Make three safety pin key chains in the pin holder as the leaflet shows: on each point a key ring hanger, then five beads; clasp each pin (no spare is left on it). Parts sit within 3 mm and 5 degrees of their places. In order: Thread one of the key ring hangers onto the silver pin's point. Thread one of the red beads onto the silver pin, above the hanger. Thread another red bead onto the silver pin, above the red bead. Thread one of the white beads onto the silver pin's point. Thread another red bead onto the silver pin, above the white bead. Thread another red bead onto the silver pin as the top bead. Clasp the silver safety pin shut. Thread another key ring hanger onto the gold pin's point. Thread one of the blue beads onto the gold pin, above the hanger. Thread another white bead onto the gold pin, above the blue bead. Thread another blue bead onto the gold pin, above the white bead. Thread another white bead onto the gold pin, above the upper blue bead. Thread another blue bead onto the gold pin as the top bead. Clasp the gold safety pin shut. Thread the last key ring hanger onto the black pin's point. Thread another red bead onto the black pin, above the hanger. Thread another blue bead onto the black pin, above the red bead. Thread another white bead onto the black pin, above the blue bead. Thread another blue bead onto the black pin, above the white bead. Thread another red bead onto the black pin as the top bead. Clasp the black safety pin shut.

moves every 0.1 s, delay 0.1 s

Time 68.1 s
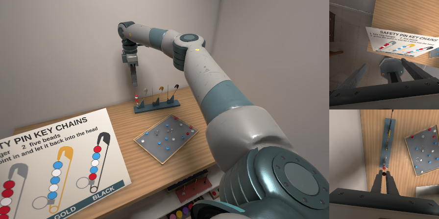C537 R460600440500600500527500404014e521537379 L399559288500600500567500574128e365504211 E452537

R501512498
R501516498
R500515498
R500514498
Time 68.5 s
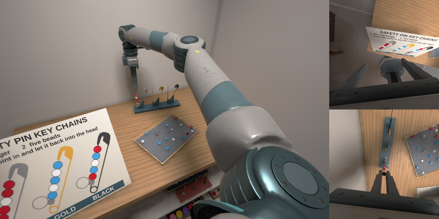C537 R460604440500600500527500404014e521539380 L399559288500600500567500574128e365504211 E452537

R500514498
R500517498
R500520498
R500519498
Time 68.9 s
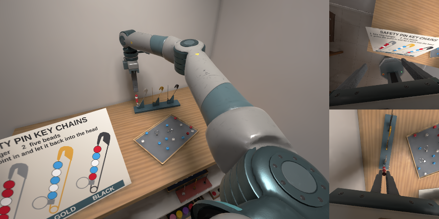C537 R460609440500600500527500404014e522542380 L399559288500600500567500574128e365504211 E452537

R501515498
R500508498
hold
hold
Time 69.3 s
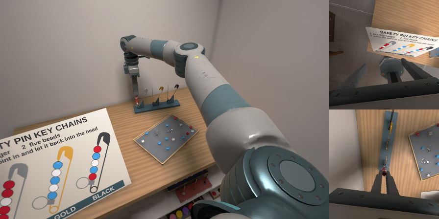C537 R460614439500600500527500404014e522544380 L399559288500600500567500574128e365504211 E452537

hold
hold
R501499498500499500506
hold
R501498498
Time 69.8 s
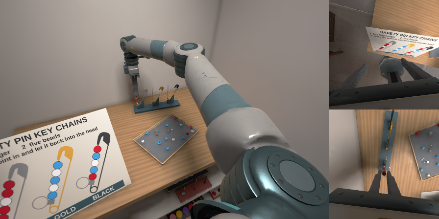C537 R460614439500600500528500404020e522545380 L399559288500600500567500574128e365504211 E452537

hold
R495502497
R486510495
R483514493
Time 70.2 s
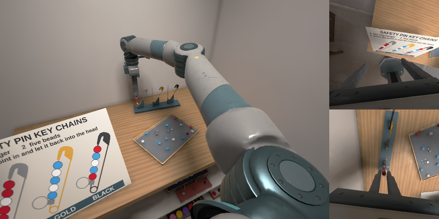C537 R459615439500600500528500404020e521545380 L399559288500600500567500574128e365504211 E452537

R487511494
R496505497500500500490
R503500499
R509499500
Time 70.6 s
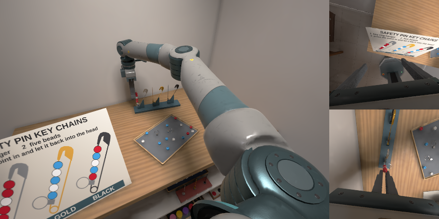C537 R456618438501600500528499404010e518547380 L399559288500600500567500574128e365504211 E452537

R514500500
R517501500
R519503500
R518504500
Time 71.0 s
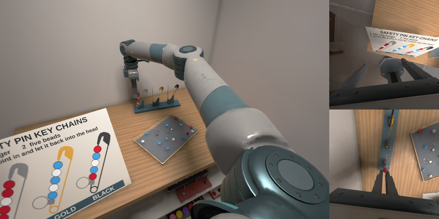C537 R460619439500600500528500404010e522547381 L399559288500600500567500574128e365504211 E452537

R517505501
R515506501
R512505501
R508504502
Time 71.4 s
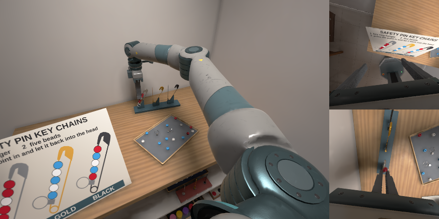C537 R464620440500600500528500404011e527548381 L399559288500600500567500574128e365504211 E452537

R505502503
R502501503
R501500502
R500500501
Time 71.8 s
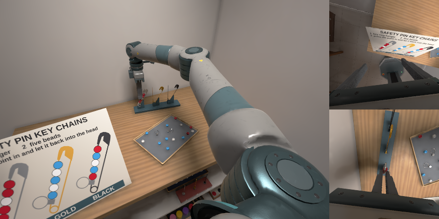C537 R465621441500600500528500404011e527548381 L399559288500600500567500574128e365504211 E452537

R500499499
R500499499
R500498498
R500498498
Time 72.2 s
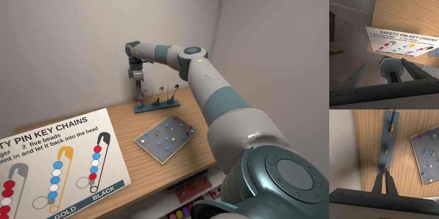C537 R464620441500600499528500404011e526548381 L399559288500600500567500574128e365504211 E452537

R500498498
R500498498
R500498498
R500498498501501500509
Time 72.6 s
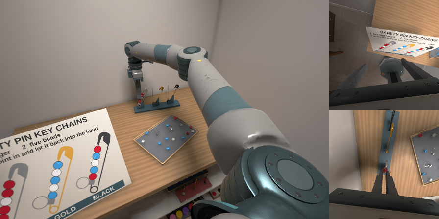C537 R464620441500600500528500404011e525548381 L399559288500600500567500574128e365504211 E452537

hold
R499498498
R499498498500500500500
hold
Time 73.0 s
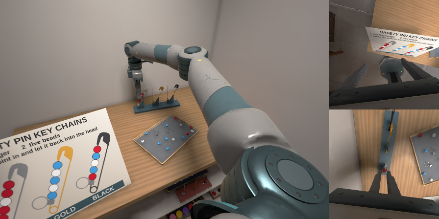C537 R463620440500600500527500404020e525548381 L399559288500600500567500574128e365504211 E452537

hold
hold
hold
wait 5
R500489498
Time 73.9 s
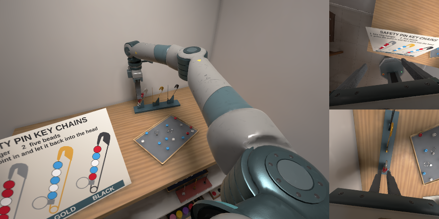C537 R463620440500600500528500404020e525548381 L399559288500600500567500574128e365504211 E452537

R500480498
R500471498
R500466498
R501465498
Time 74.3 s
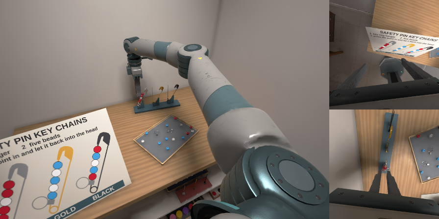C537 R463614440500600500528500404020e525546381 L399559288500600500567500574128e365504211 E452537

R501464498
R503461495
R507461490500499500500
R518469476500498501500e534484500
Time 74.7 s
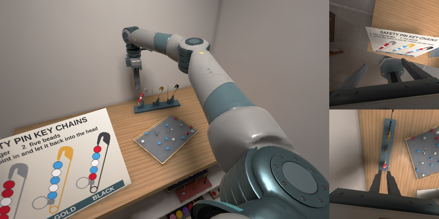C537 R464603440500600500528500404020e525541380 L399559288500600500567500574128e365504211 E452537

R530483463500497501500e556490501
R540499452499496502500e572499500
R543511447498496502500
R544520446498495503500
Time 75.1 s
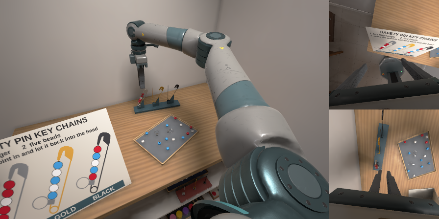C537 R474599427498600501531501405020e547537380 L399559288500600500567500574128e364504211 E452537

R542525446498494503500 L499500499
R542528446497494503500
R541530447497494503500
R541532448497494503500
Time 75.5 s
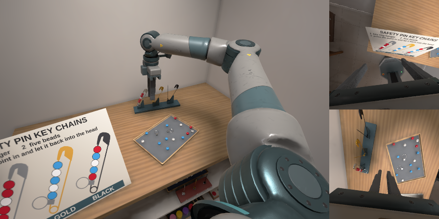C537 R487607411495600499537501407020e568543377 L399559288500600500567500574128e364504211 E452537

R540535449497494503500
R536541453497494503500
R532547459497494503500
R523550469498495503500
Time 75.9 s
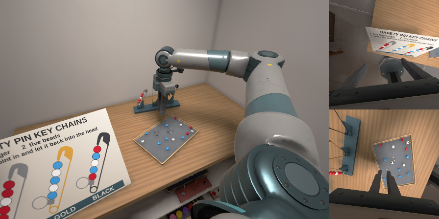C537 R497618398492600497542501409020e581548372 L399559288500600500567500574128e364505211 E452537

R515548479498496503500
R508540488499497502500
R504529493499498501500e501503500 Le500501501
R502518496
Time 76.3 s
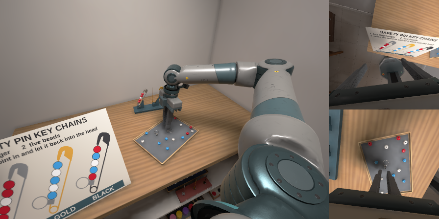C537 R502633392490599495546500411020e589553368 L399559288500600500567500574128e364505211 E452537

R500509498
hold
R500501499
hold
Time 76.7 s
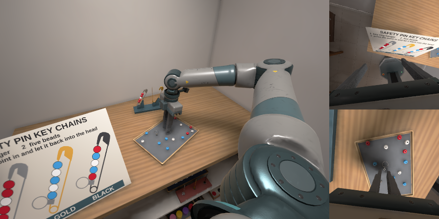C537 R502636391489599494547500412020e589553369 L399559288500600500567500574128e364504211 E452537

hold
hold
R500506499
R500513499
R500515499
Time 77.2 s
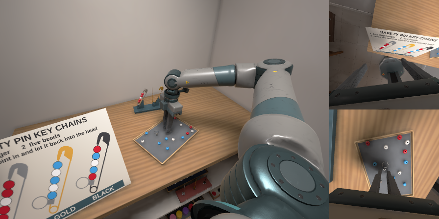C537 R502638392489599494547500412020e589554369 L399559288500600500567500574128e364504211 E452537

R500513499
hold
hold
R500500498
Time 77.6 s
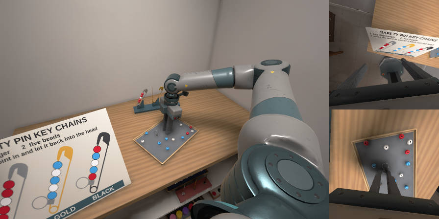C537 R502642392489599494547500412020e588554369 L399559288500600500567500574128e364504211 E452537

hold
R500499498500500500488
hold
hold
